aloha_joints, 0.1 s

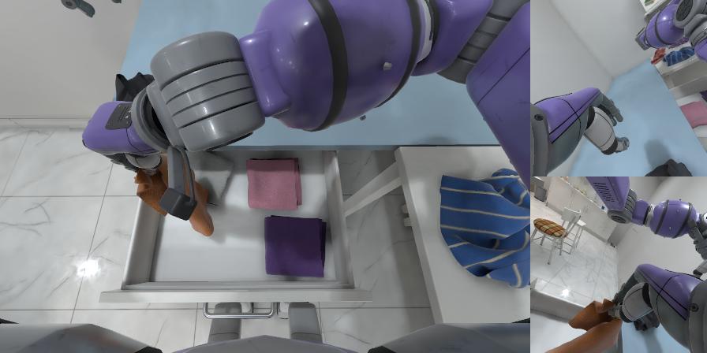R joints 108 12 -92 129 43 -57 50, 292 185 945, 5 21 -98, 22 95 22, 1, tips 18 35 125, 21 52 126, 4 50 125, -13 47 121. L joints 87 64 -38 95 114 -75 -45, 511 241 1043, 9 -24 -97, -33 91 -26, 31, tips 15 -24 124, 21 -70 125, 4 -70 125, -12 -70 122. Torso joints 398. Base. Head 0 69. Camera 153 0 1251, 36 0 -93, 0 -100 0
[1.511, 1.113, -0.664, 1.660, 1.994, -1.316, -0.781, 0.32, 0.015, -0.024, 0.124, 0.021, -0.070, 0.125, 0.004, -0.070, 0.125, -0.012, -0.070, 0.122, 1.881, 0.209, -1.600, 2.252, 0.756, -0.999, 0.865, 0.01, 0.018, 0.035, 0.125, 0.021, 0.052, 0.126, 0.004, 0.050, 0.125, -0.013, 0.047, 0.121, 0.398, 0.000, 0.000, 0.000, -0.001, 1.200]

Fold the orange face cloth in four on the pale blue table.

[1.511, 1.113, -0.664, 1.661, 1.994, -1.316, -0.781, 0.32, 0.015, -0.024, 0.124, 0.021, -0.070, 0.125, 0.004, -0.070, 0.125, -0.012, -0.069, 0.122, 1.947, 0.243, -1.543, 2.262, 0.879, -0.972, 0.812, 0.00, 0.019, 0.072, 0.108, 0.019, 0.030, 0.116, 0.005, 0.041, 0.120, -0.013, 0.047, 0.121, 0.398, 0.000, 0.000, 0.000, -0.001, 1.200]
